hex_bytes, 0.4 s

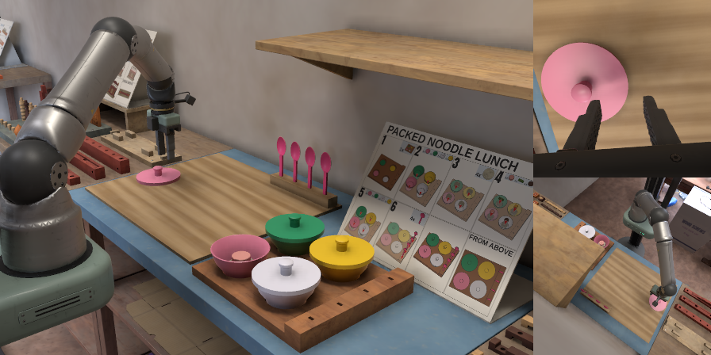R -298 548 1634, 0 100 0, 62 0 -78, 44. Base. Camera 650, -1 36 93, 100 2 0

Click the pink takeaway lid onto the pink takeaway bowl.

7FC59094B8008008009A3800800800
